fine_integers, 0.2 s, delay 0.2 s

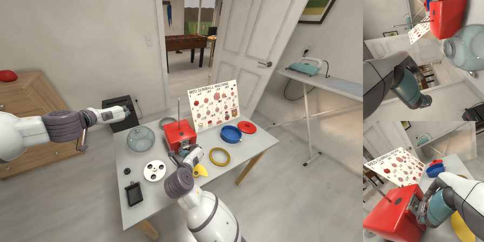R 631 -28 825, 78 30 -54, 36 -93 0, 20, tips 22 30 153, 23 86 154, 9 56 78. L 719 326 1004, 84 32 -44, -37 93 -2, 34, tips 21 -21 153, 22 -95 155, 9 -54 93. Base. Head 0 41. Camera 227 0 1378, 75 0 -66, 0 -100 0
63117,-2821,82492,-25755,-4762,-14002,2038,2177,2997,15288,2290,8556,15416,873,5594,7827,71942,32625,100371,-3910,19946,2181,3373,2149,-2077,15318,2151,-9530,15473,855,-5450,9254,0,0,0,17,7219

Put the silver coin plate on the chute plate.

63126,-2827,82422,-25742,-4765,-13994,838,2249,3293,15239,2350,8211,15369,875,5598,7821,71942,32621,100381,-3910,19944,2181,3403,2176,-2061,15318,2148,-9479,15471,854,-5420,9253,8,-3,1,29,7221
